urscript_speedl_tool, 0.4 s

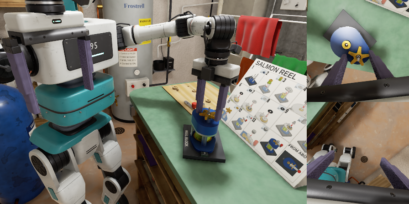R -194 186 397, 0 100 0, -53 0 -85, 128. L 182 319 556, 1 100 -1, 67 -1 -74, 60. Base. Camera 476, 1 45 89, 100 -1 0

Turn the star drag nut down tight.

speedl(in_tool([0.000, 0.000, 0.000, 0.00, 0.00, 0.00]), a=5) # right
rq_move(0) # right
speedl(in_tool([0.000, 0.000, 0.000, 0.00, 0.00, 0.00]), a=5) # left
rq_move(184) # left
set_base([0.001, 0.000, -0.002])
